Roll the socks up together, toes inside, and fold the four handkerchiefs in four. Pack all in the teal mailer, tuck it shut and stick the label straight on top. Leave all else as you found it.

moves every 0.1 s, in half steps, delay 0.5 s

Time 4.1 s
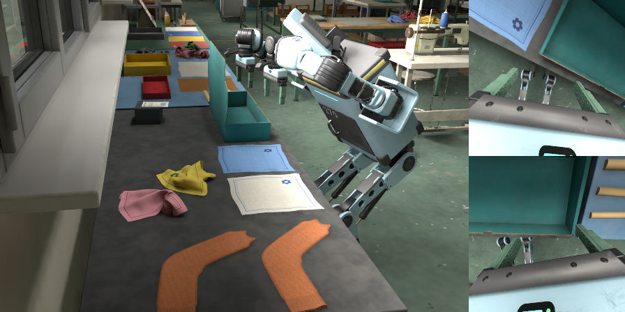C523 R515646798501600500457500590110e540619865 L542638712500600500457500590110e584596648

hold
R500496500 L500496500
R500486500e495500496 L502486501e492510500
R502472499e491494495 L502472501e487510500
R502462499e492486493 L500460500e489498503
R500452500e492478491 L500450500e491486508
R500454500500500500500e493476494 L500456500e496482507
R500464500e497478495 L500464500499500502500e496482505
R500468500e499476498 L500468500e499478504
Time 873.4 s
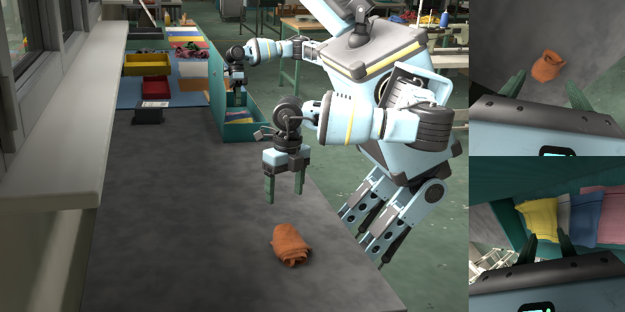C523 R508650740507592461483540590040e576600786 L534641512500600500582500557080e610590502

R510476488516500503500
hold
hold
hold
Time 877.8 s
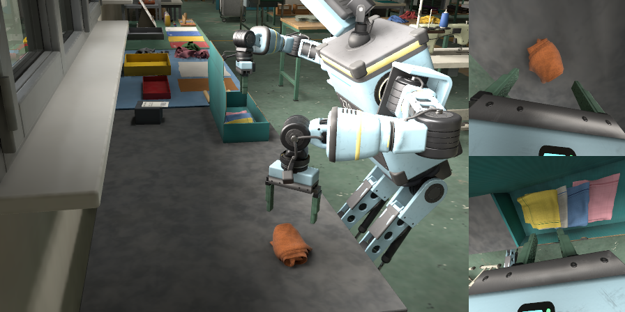C523 R513638733502599489482511598040e572598784 L539652509500600500410500543106e615594500

L503510497500466500500
L502508499500468500500e501494498
L502508499500468500500
L502506499500470500500
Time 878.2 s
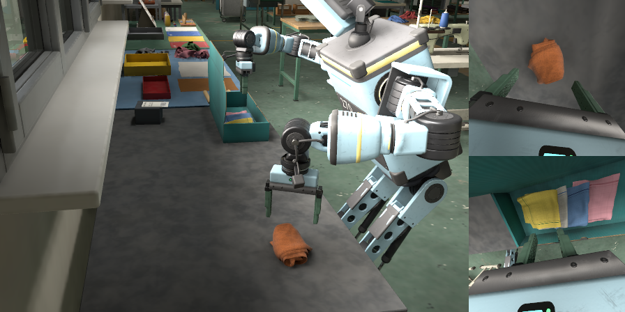C523 R513638733502599489482511598040e572598784 L539654508500600500402500519106e616595500

L502506499500480500500
hold
hold
hold
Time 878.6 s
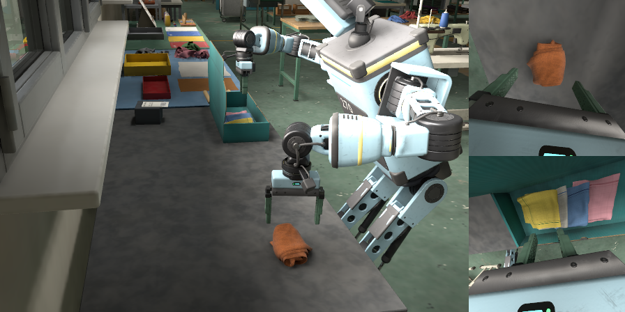C523 R513638733502599490482511598040e572598784 L540656508500600500400500494109e616594500

L499522502
L499544504
L497554503
L497550503
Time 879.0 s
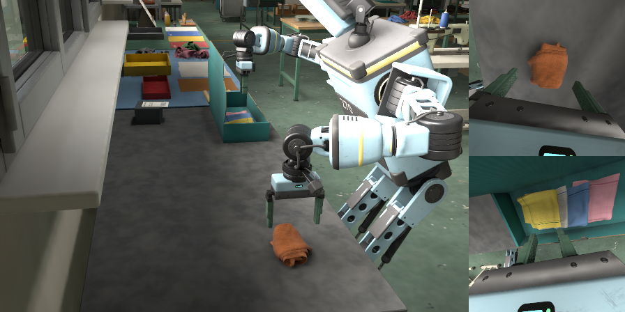C523 R513638733502599489482511598040e572598784 L540657508500600500402500482109e616594500

L499540504
L499530502
L500524500
L501522498
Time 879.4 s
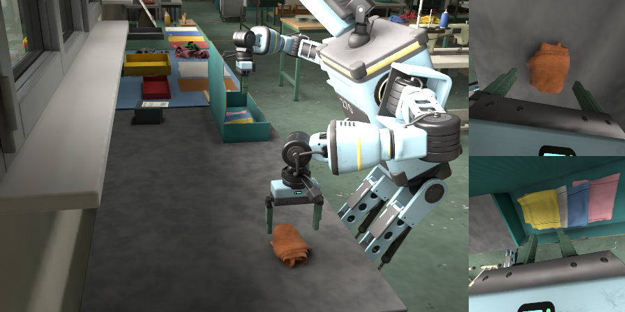C523 R513638733502599489482511598040e572598784 L540663508500600500402500482109e615595500

L500522500
L500520500
L500514500
L500504500
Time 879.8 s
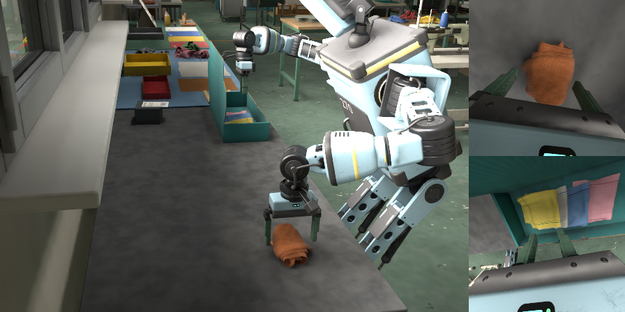C523 R513638733502599489482511598040e572598784 L539671509500600500402500482109e614597501

hold
hold
L500500500500500500497
L500500500500500500496
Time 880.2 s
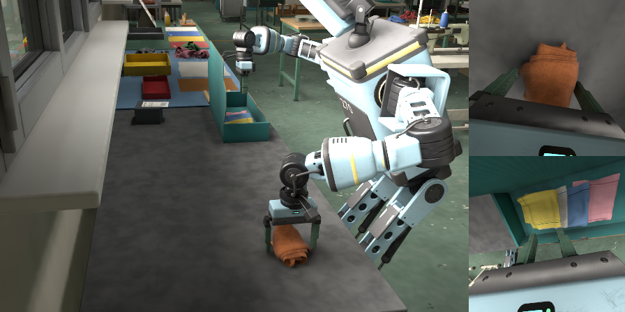C523 R513638733502599489482511598040e572598784 L539676509500600500402500482109e612599501

hold
L500500500500500500497
hold
L500500500500500500497
hold
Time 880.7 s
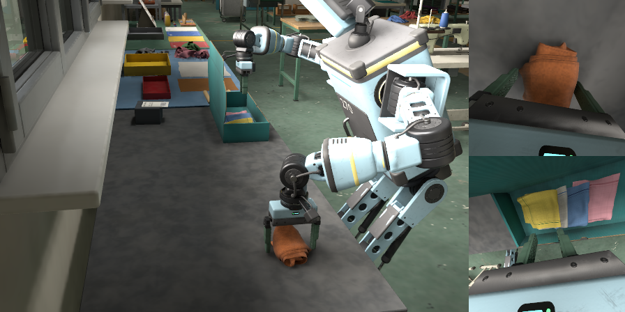C523 R513638733502599489482511598040e572598784 L540676509500600500402500482106e613599501

L500500500500500500497
hold
L500500500500500500497
hold
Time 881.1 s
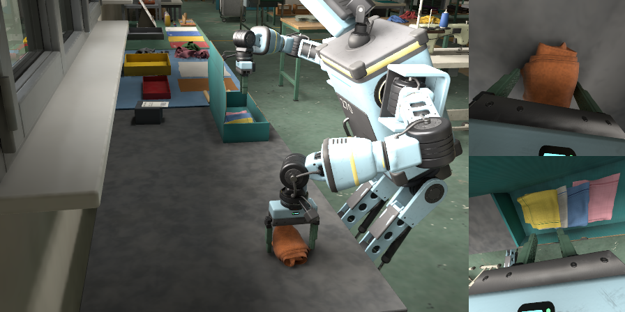C523 R513638733502599489482511598040e572598784 L540676509500600500402500482102e613599501

L500500500500500500497
hold
L500500500500500500497
hold
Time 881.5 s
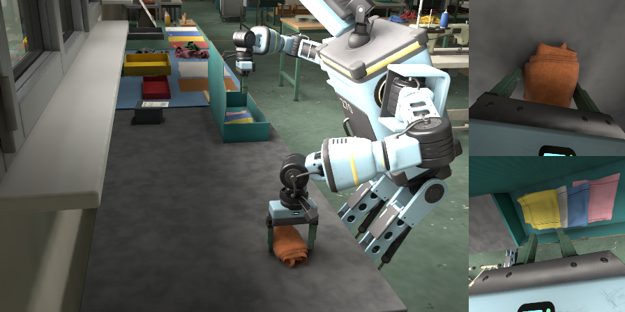C523 R513638733502599489482511598040e572598784 L540676509500600500402500482093e613599501

L500500500500500500497
hold
L500500500500500500497
hold
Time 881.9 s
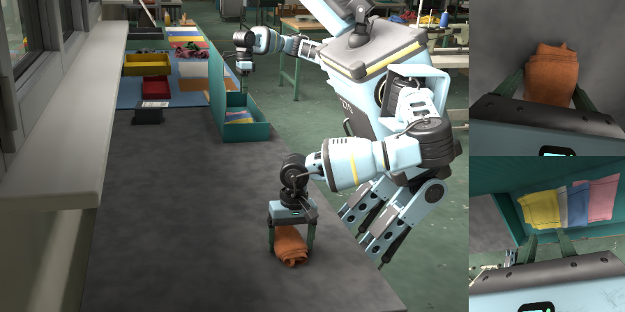C523 R513638733502599489482511598040e572598784 L540676509500600500402500482087e613599501

hold
L500500500500500500497
hold
L500500500500500500497
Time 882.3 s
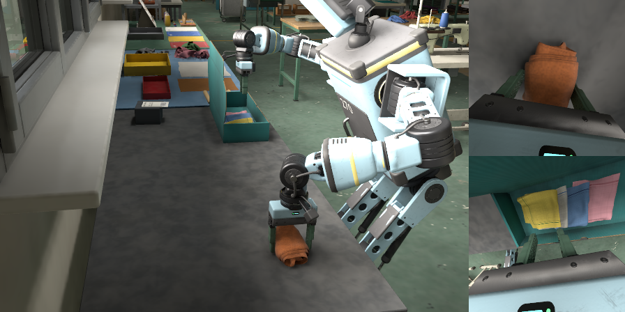C523 R513638733502599489482511598040e572598784 L540676509500600500402500482084e613599501

hold
L500500500500500500497
hold
L500500500500500500497
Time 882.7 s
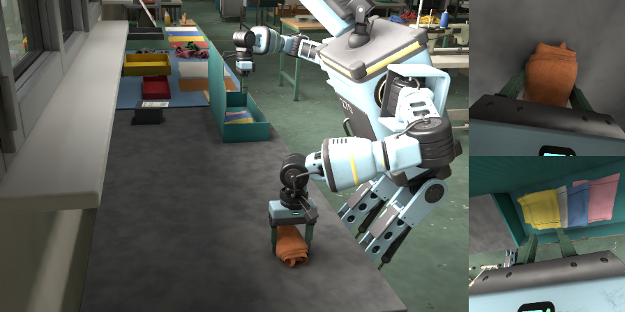C523 R513638733502599489482511598040e572598784 L540676509500600500402500482079e613599501

hold
L500500500500500500497
hold
hold
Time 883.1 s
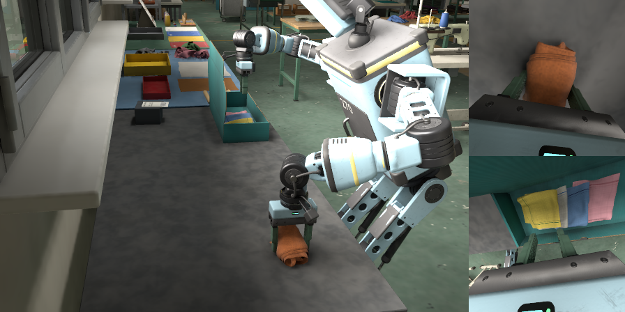C523 R513638733502599489482511598040e572598784 L540676509500600500402500482073e613599501

hold
L500500500500500500497
L500500500500500500496
hold
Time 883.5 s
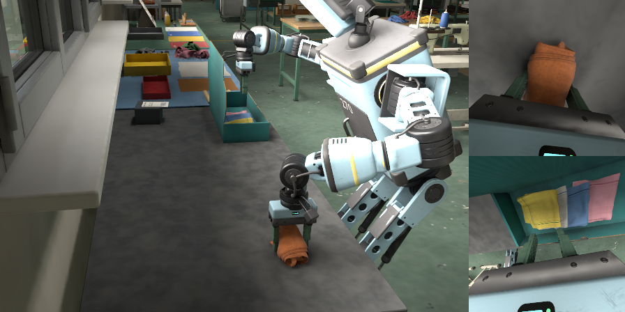C523 R513638733502599489482511598040e572598784 L539676509500600500402500482067e613599501

L500500500500500500497
hold
L500500500500500500497
hold
L500500500500500500497
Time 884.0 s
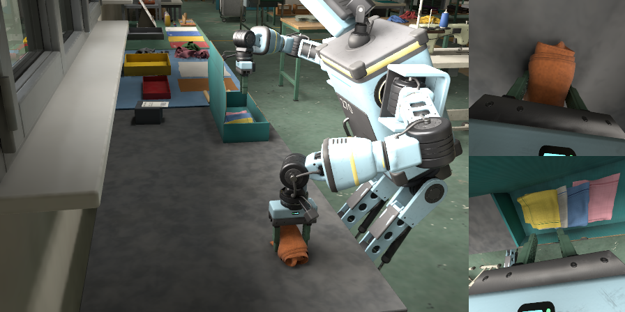C523 R513638733502599489482511598040e572598784 L539676509500600500402500482063e613599501

hold
hold
L500500500500500500497
hold
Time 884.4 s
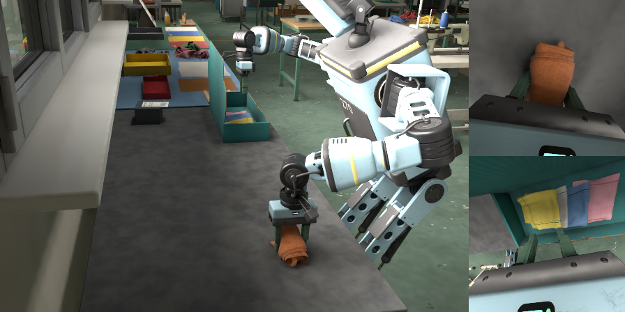C523 R513638733502599489482511598040e572598784 L539676509500600500402500482057e613599501

L500500500500500500497
hold
L500500500500500500497
hold
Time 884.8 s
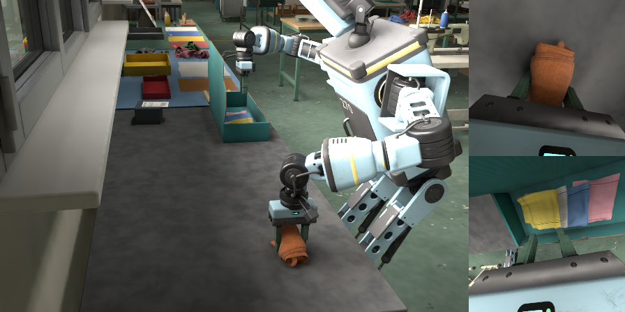C523 R513638733502599489482511598040e572598784 L539676509500600500402500482052e613599501

L500502500500500500497
hold
L500500500500500500497
hold
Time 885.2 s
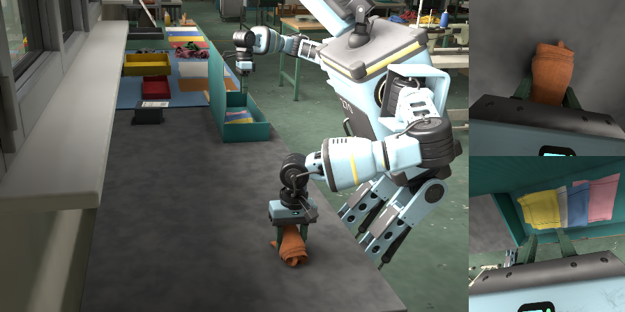C523 R513638733502599489482511598040e572598784 L539676509500600500402500482049e613599501

hold
hold
L500500500500500500497
L500500500500500500496
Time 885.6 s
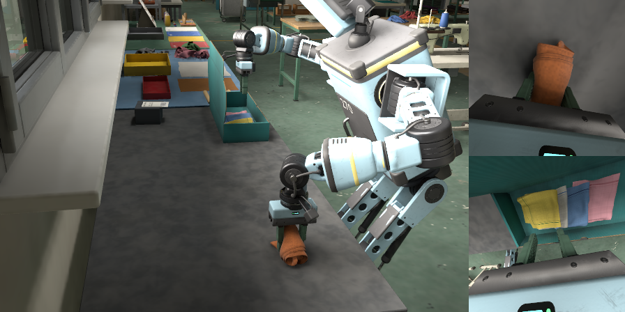C523 R513638733502599489482511598040e572598784 L539676509500600500402500482043e613599501

hold
L500502500500500500497
hold
L500500500500500500497
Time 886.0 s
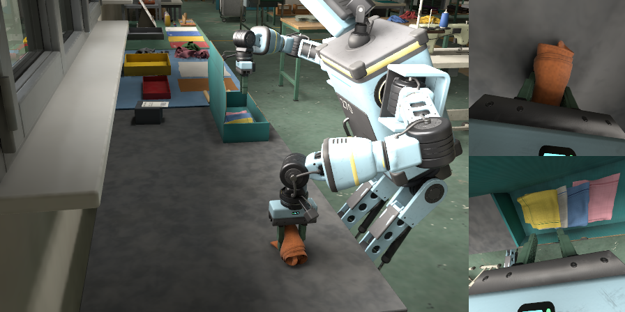C523 R513638733502599489482511598040e572598784 L539676509500600500402500482038e613599501

L500500500
L500500500500500500497
hold
hold
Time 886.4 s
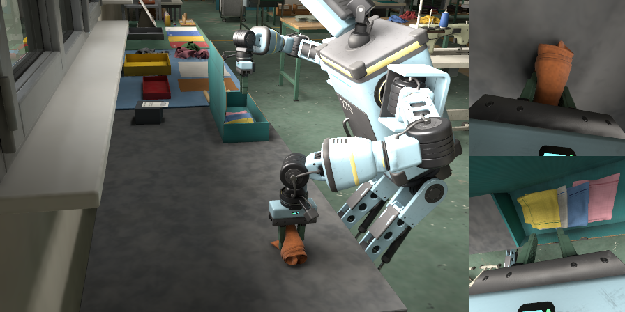C523 R513638733502599489482511598040e572598784 L539676509500600500402500482035e613599501

hold
hold
hold
hold
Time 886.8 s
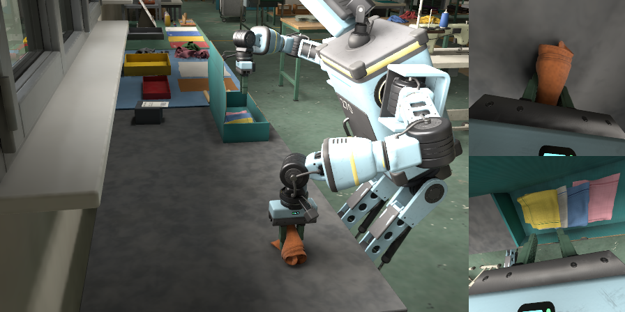C523 R513638733502599489482511598040e572598784 L540676509500600500402500482030e613599501

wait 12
L500492500
L500482500
L500476500500500500497
L500476500500500500496
L501472502500502500500
L500468506500506500500e502484499
L500466506500508500500e506488500
L500464506500508500500e504492499
L503466505501506498500
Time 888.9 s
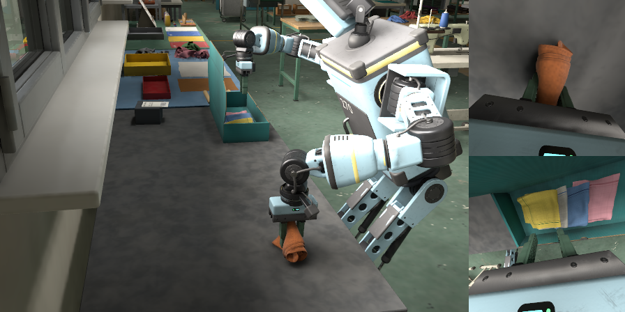C523 R513638733502599489482511598040e572598784 L540672509500600500402500482027e614598501

L503466505500506500500
L502466507500506500500
L502468507500506500500
L501480504
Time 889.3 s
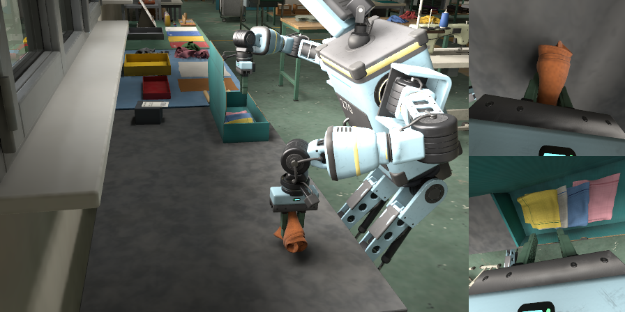C523 R513638733502599489482511598040e572598784 L540666510500600500401499486027e615596500

hold
hold
hold
hold
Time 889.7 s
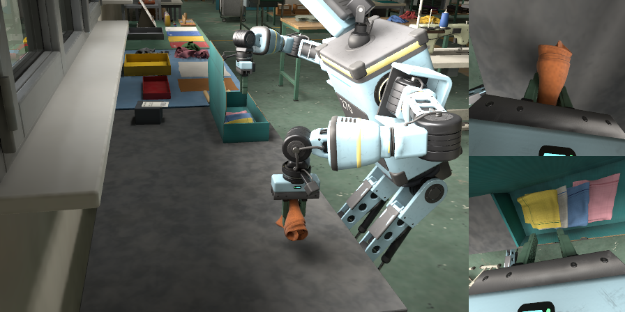C523 R513638733502599489482511598040e572598784 L540659511500600500400500491027e616595500

hold
R501494498501500504496 L501488517500514500500
R503486497504500509492 L502476536500528500500
R505482497504500514500 L502472544500532500500
R503484497502500513496 L502474544501532498500
R504484495503502511500 L502472544501532498500
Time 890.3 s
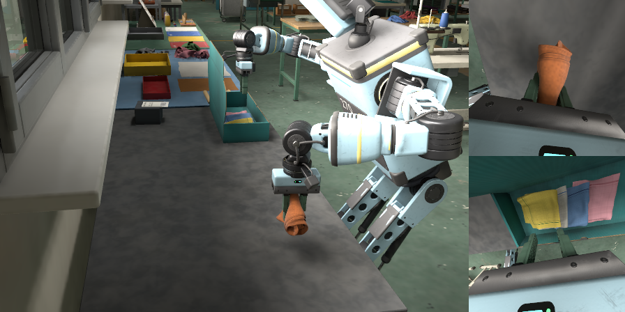C523 R513638733502599489482511598040e572598784 L540656511500600500400500492027e616594500

R502484494503502511496 L502472544500530500500
R503484497503500511500 L502472544502530501500
R503482497503500511496 L504474543502532501500
R503482497503500511500 L502474542500532500500e486486506
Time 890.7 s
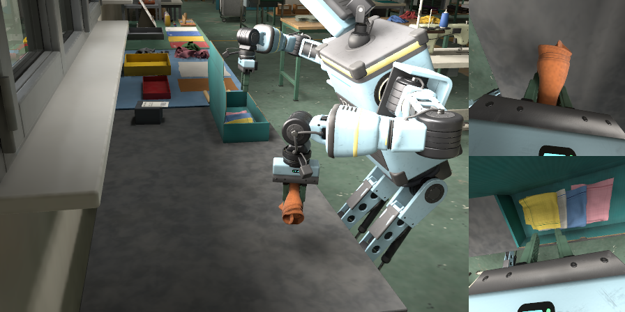C523 R514634733493599492482507598028e574597785 L541651520500600500401500514027e615593501

R504484495503500511497 L502474544501532498500e483482508
R502488494501500511500 L496480549501532498500
R500490494499500510500 L493490552500532500500
R500488494499500512500 L490490555500532500500
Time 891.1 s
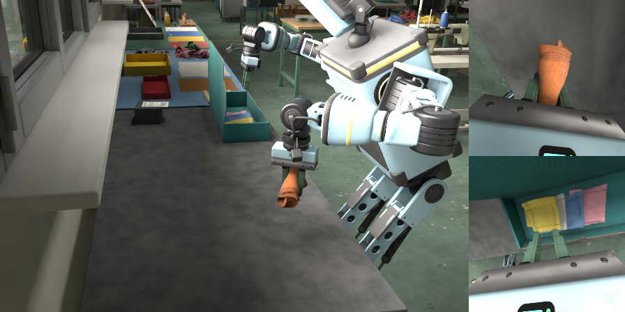C523 R514631732486599494482503598020e576596786 L541646528500600500406500534027e613592501

R500490494499500510495 L490492555500532500500
R500490494497500510500 L490492555502532501500
R498490493497500510500 L490492555502532501500
R500490494499500512500 L490492555500534500500e457484519
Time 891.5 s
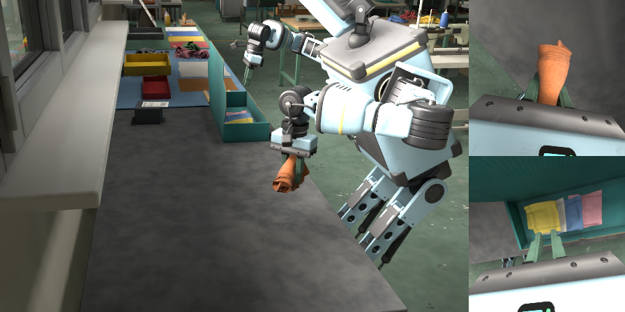C523 R515628730477597495482500598017e578596786 L541641540500600500419500558027e608589502

R500490494499500512496 L488492555500534500500e459480519
R500490494497500510500 L490492555500532500500
R500490494497500510500 L491492554500532500500
R500490494497500510500 L491492554502534501500
